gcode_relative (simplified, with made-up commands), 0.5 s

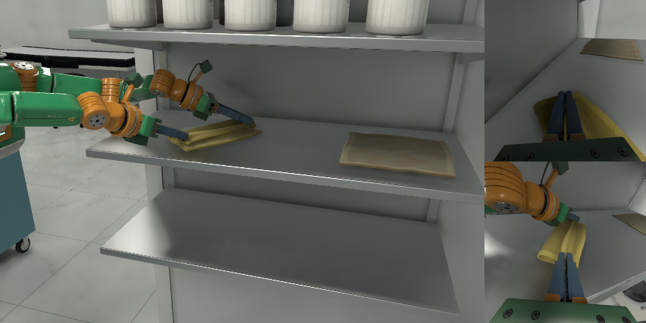R 497 173 1152, 36 83 -43, 92 -39 2, 3. L 603 343 1148, 80 41 -44, 46 -89 0, 4. Camera 892 -656 1451, -27 89 -37, 96 29 0

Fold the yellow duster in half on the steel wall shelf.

T1 G91 G1 X-2.7 Y1.8 Z8.3 A1.0 B0.3 C0.1 S1.6
T2 G91 G1 X-2.0 Y0.7 Z8.1 A1.1 B-2.2 C0.0 S1.4
